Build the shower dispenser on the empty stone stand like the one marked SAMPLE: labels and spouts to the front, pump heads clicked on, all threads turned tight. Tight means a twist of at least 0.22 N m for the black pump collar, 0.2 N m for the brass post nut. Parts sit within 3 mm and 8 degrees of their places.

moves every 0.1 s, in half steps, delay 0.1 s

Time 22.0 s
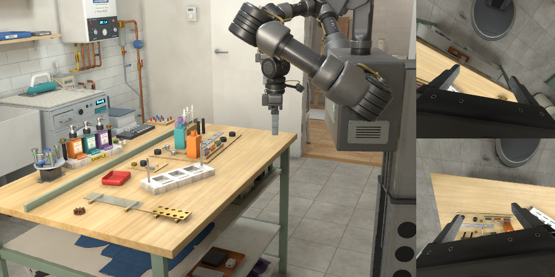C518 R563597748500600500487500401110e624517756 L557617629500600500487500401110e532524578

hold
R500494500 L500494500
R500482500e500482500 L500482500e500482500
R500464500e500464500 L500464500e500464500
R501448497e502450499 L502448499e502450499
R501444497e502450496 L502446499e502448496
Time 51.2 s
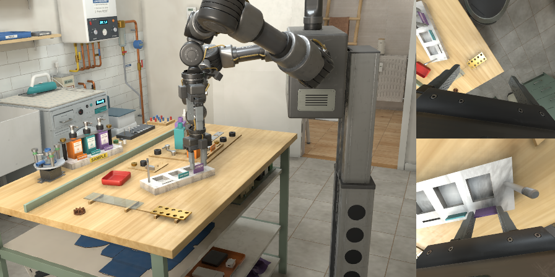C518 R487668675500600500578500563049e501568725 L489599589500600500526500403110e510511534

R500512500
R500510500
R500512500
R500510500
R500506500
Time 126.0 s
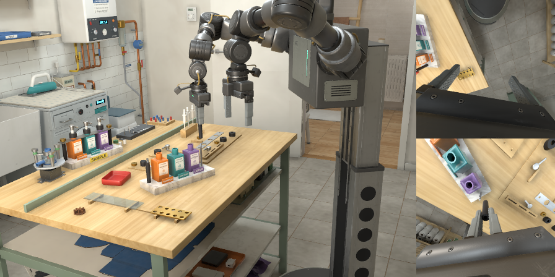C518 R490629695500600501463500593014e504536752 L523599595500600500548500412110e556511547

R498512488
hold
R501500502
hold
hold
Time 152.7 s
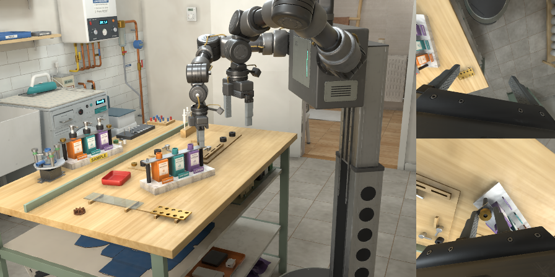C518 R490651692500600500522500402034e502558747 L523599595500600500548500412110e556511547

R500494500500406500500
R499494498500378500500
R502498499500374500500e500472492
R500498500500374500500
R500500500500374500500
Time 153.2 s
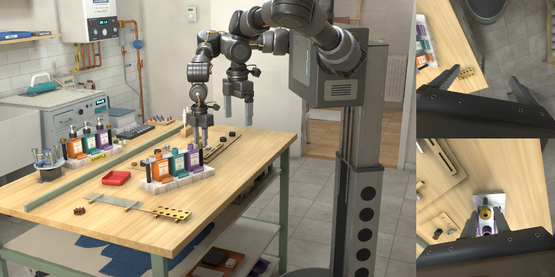C518 R490650692500600500575500434034e501553745 L523599595500600500548500412110e556511547

R500500500500374500500e502470485
R500498500500372500500
R500498500500372500500
R500498500500372500500e503470482
R501500502500374500500
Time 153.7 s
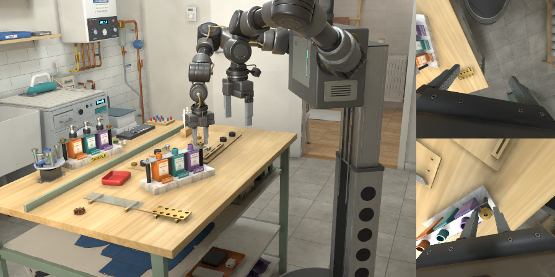C518 R490650692500600500589500546034e502546742 L523599595500600500548500412110e556511547

R500500500500374500500e502482487
R502500499500374500500
R500500500500374500500e500498500
R501500502500372500500e500500500
R501500502500374500500e499504504
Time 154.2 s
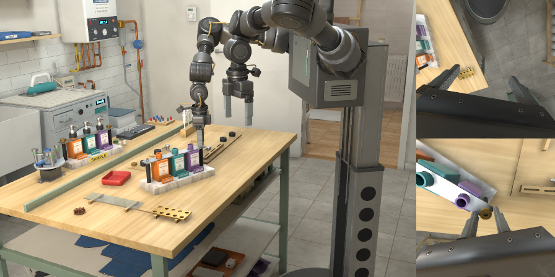C518 R490650692500600500500500600034e502541739 L523599595500600500548500412110e556511547

R500498500500372500500e500500500
R500500500500374500500e499504504
R500500500500374500500
R500500500500374500500e500502500
R500498500500374500500
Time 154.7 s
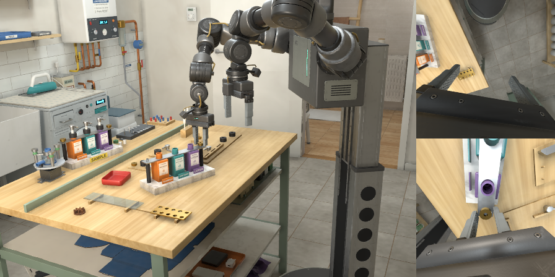C518 R490650693500600500411500546034e502542739 L523599596500600500548500412110e556511547

R500500500500374500500e499506504
R500500500500372500500
R501502502500376500500e499506504
R501500502500392500500
R502500499500416500466
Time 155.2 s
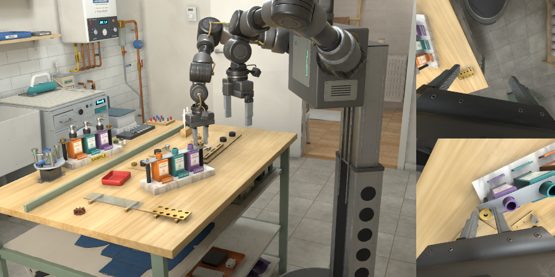C518 R490650693500600500418500443034e502541739 L523599596500600500548500412110e556511547

R500498500500450500500
hold
hold
hold
hold
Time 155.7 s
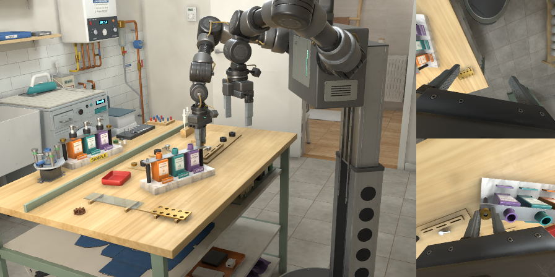C518 R490650692500600500446500416023e503540739 L523599595500600500548500412110e556511547

hold
hold
R500500500500546500500
R500500500500594500500
R500500500500624500500
R500500500500624500500
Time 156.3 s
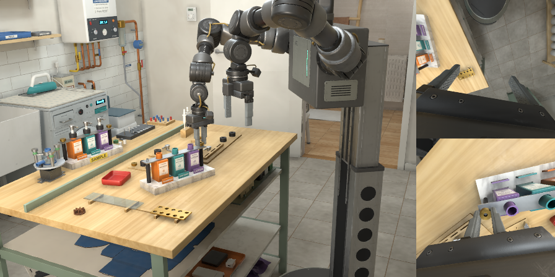C518 R490650692500600500417500444023e502542740 L523599595500600500548500412110e556511547

R501500502500626500500
R501500502500626500500
R501500502500626500500
R501500502500624500500
R501500502500626500500e499524511 Le499500498
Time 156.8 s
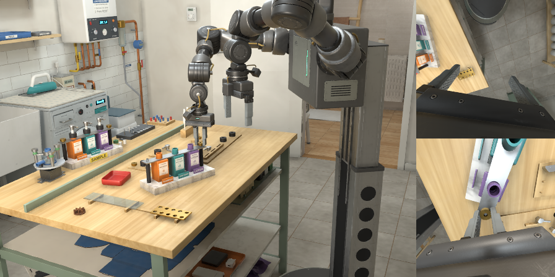C518 R490650692500600500411500546023e502550744 L523599595500600500548500412110e556511547

R501500502500624500500
R500500500500624500500
R500500500500624500500
R502500499500624500500e501504502 Le500500500
R502500499500624500500
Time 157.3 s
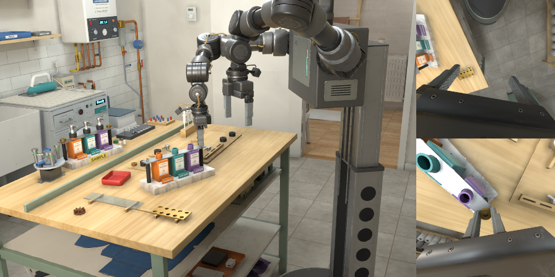C518 R490650692500600500498500600023e501557746 L523599595500600500548500412110e556511547

R502500499500624500500e500492500 Le500500500
R502500499500624500500e500498500
R502500499500626500500e500498500
R500500500500624500500e500498500
R500500500500626500500
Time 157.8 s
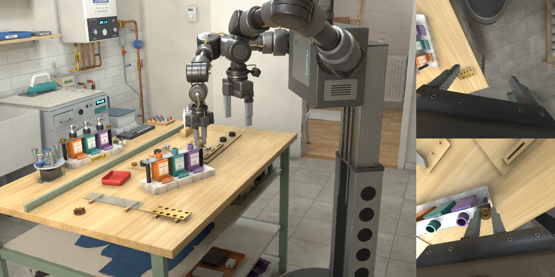C518 R490650692500600500580500559023e501556746 L523599596500600500548500412110e556511547

R500500500500626500500e501500502
R500500500500626500500e501502502
R500500500500624500500e500496500
R500500500500624500500e500498500 Le502502499
R500500500500622500500
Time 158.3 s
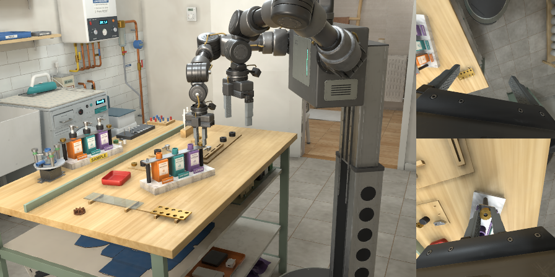C518 R490650692500600500586500448023e502557747 L523599596500600500548500412110e556511547

R500500500500606500500
R500500500500584500511
R500500500500548500500
R500500500500520500500
hold
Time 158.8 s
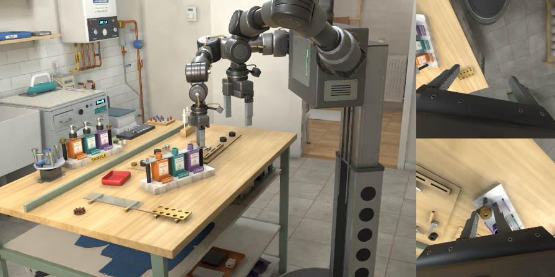C518 R490650693500600500533500405034e502560748 L523599596500600500548500412110e556511547

R500500500500492500500
R500500500500450500500e498486494
R500500500500406500500
R502500499500380500500e496468489
R502498499500374500500
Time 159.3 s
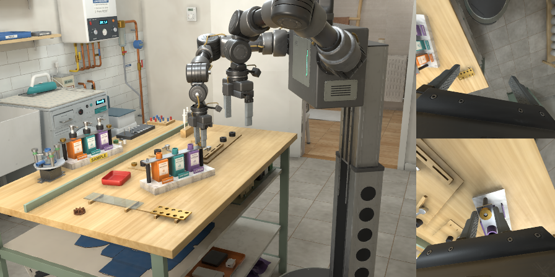C518 R490650692500600500559500419034e502558747 L523599596500600500548500412110e556511547

R501498502500372500500
R500500500500372500500
R500500500500374500500e500470487
R500500500500374500500
R500498500500374500500
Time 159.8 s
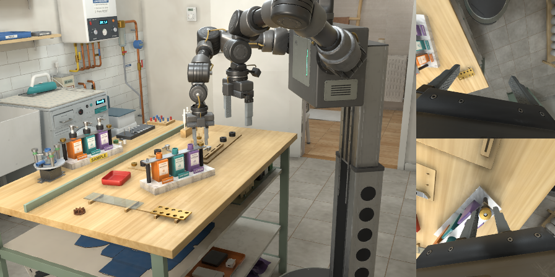C518 R490650692500600500597500525034e501551744 L523599596500600500548500412110e556511547

R502498499500372500500
R500500500500374500500e503468482
R501500502500374500500
R500500500500374500500
R500500500500372500500e501488497
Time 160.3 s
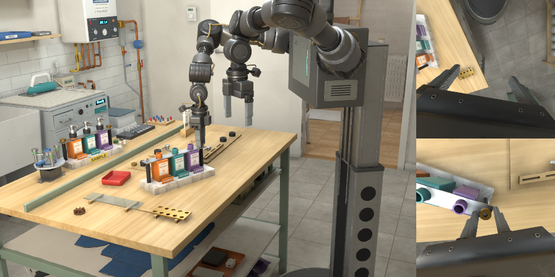C518 R490650693500600500534500594034e502544740 L523599596500600500548500412110e556511547

R500500500500372500500e500500500
R501500502500374500500e499504504
R500500500500374500500e500498500
R500500500500372500500e500498500
R500498500500374500500e500500500
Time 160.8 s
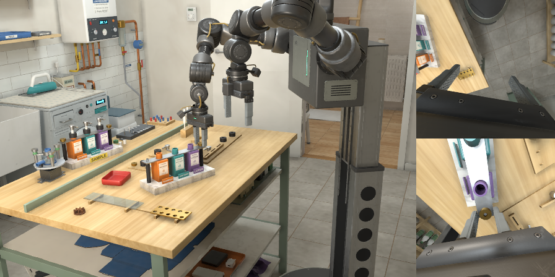C518 R490650692500600500424500565034e502542739 L523599596500600500548500412110e556511547

R500498500500372500500e500502500
R500500500499372498500e499504504
R500500500499372498500
R501500502500374500500e500502500
R500498500500376500500
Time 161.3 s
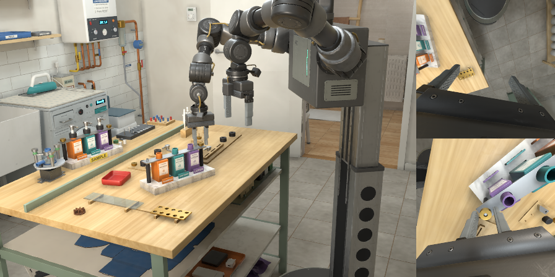C518 R490650692500600500404500473034e502542739 L523599595500600500548500412110e556511547

R503500501500392500500
R500498500500416500466
R500500500500452500500
R500500500500480500500
hold
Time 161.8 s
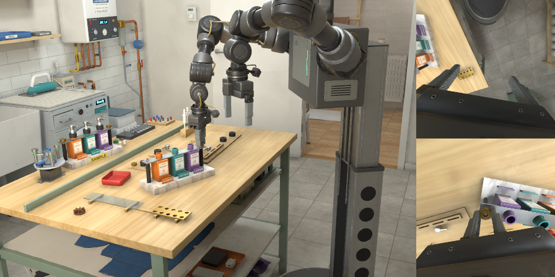C518 R490650692500600500455500411024e503540738 L523599595500600500548500412110e556511547

hold
hold
R500500500500550500500
R500500500500598500500
R500500500500626500500
R500500500500626500500
